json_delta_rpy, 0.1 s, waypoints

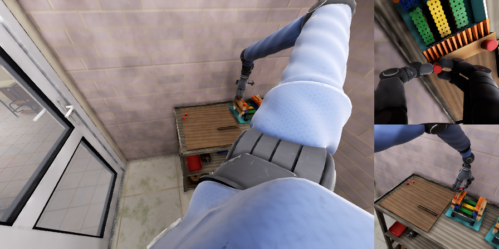R 442 -1043 135, -1 0 -100, -41 91 0, 9, tips 0 -18 158, 15 13 160, -15 13 160. Base. Head -46 44. Camera 110 -70 735, 49 -51 -71, -72 -69 0

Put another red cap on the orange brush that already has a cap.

{"arm": {"position": {"x": 0.1, "y": -0.2, "z": 9.9}, "rotation": {"roll": 0.3, "pitch": -0.3, "yaw": 0.6}, "grip": 0.12, "thumb": {"thumb_x": 0.0, "thumb_y": -5.8, "thumb_z": 0.0}, "index": {"index_x": 0.0, "index_y": 7.3, "index_z": 0.0}, "middle": {"middle_x": 0.0, "middle_y": 8.2, "middle_z": 0.0}}, "head": {"pan": 0.3, "tilt": -0.1}}
